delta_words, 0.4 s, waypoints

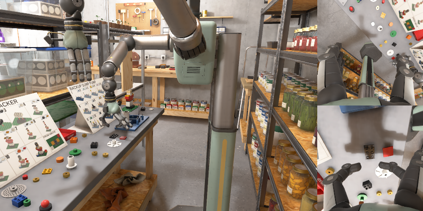R -246 444 1222, 4 100 0, 94 -3 -33, 38, tips 0 -29 129, 23 101 131, 0 27 130, -23 103 129. L -282 105 831, 0 100 1, -47 0 88, 126, tips 0 76 145, 23 -74 147, 0 -74 147, -23 -74 147. Base. Camera 502, 0 25 97, 100 -1 0

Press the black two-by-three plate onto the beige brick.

R down 21 tipaway 0 open 1t500500500i500502498m500500500r500500500 L right 0 cw 1 B500500500
